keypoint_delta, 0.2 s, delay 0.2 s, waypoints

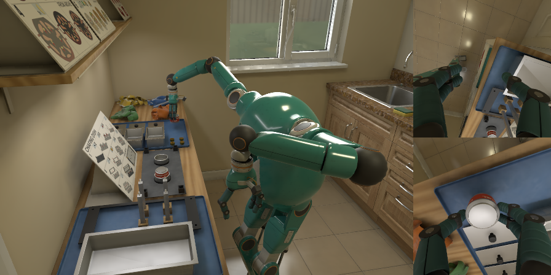R -215 691 1763, -1 100 0, -10 0 -100, 52, tips 0 -35 145, 12 34 146, -12 34 146. L 91 572 691, 0 100 -1, -92 0 -40, 71, tips 0 45 145, 12 -44 146, -12 -44 147. Base. Camera 775, -1 43 90, 100 1 0

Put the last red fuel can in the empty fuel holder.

R496472413492499484507499513t500514497i500489498m500489498 L500501499496500500504499504t500500500i500500500m500500500 B500500500
